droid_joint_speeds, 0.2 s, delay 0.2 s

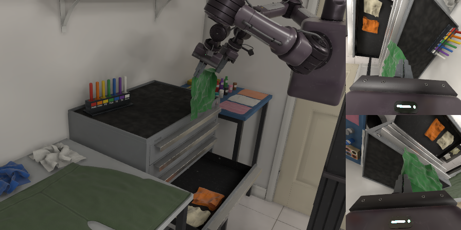R joints 116 39 -106 119 -70 -5 131, 499 -98 1175, 41 10 -90, -59 79 -18, 2. L joints 122 39 -109 119 -71 -1 97, 499 112 1196, 42 -7 -90, 87 31 38, 2. Torso joints 868. Base. Camera -98 1261 1545, 48 -79 -39, -84 -54 7

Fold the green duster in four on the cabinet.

[-0.06, 0.00, -0.03, -0.04, 0.05, -0.06, -0.04, 1.00, -0.06, -0.01, -0.03, -0.01, 0.04, -0.07, -0.01, 1.00, 0.000, 0.000, 0.000, 0.00]
